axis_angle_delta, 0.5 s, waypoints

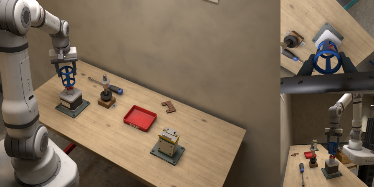R 400 252 213, 0 0 -100, -83 56 0, 58. Base. Camera -126 -651 1012, 55 48 -68, 67 -74 2

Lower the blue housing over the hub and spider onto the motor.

position: -0.1 0.3 -1.2; rotation: 0.83 0.55 -0.04 0.2; gripper: 4.9
base: 0.0 0.0 0.0
